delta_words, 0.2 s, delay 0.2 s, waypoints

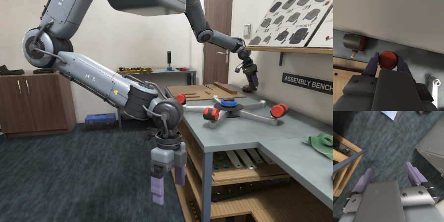R -2 375 484, -1 99 -12, -56 -10 -82, 94. L 572 267 1410, 38 92 5, 17 -2 -98, 53. Base. Camera 363, -1 30 95, 100 3 0

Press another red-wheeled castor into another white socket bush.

R left 1 up 1 L left 140 up 20 away 10 tipaway 1 ccw 56 tipleft 4 close 10 B499500500
